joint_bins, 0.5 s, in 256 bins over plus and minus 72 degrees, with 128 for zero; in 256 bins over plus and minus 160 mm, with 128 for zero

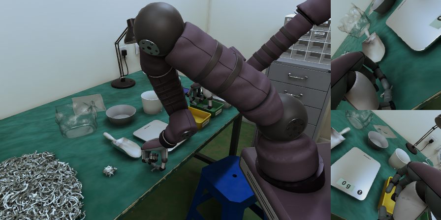R joints -49 50 0 109 -95 16 94, 463 294 156, 0 0 -100, 75 67 -1, 15, tips 15 20 121, 15 64 123, 6 35 80, -9 32 70, -22 32 63. L joints -84 -30 -127 139 40 -49 -69, 282 496 4, -13 12 -98, -71 -70 0, 0, tips 17 -32 122, 18 -47 124, 7 -37 69, -9 -35 60, -22 -34 54. Torso joints 519. Camera -417 516 620, 88 -8 -47, -9 -100 -1

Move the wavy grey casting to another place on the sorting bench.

129 132 129 125 125 127 129 33 128 128 128 128 128 128 128 128 128 128 128 128 128 128 128 127 127 128 128 128 127 128 0 128 128 128 128 128 128 127 128 129 128 129 130 129 129 129 128
